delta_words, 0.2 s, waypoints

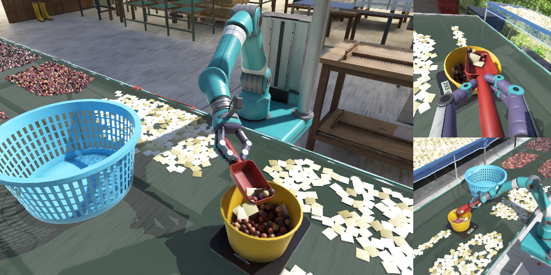R 64 429 563, 22 47 -86, -91 -23 -35, 12, tips 0 -13 121, 10 10 122, -10 15 122. Camera 608, -1 55 83, 100 2 0

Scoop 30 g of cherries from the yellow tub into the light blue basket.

R right 0 close 12t500519491i500492497m500478490
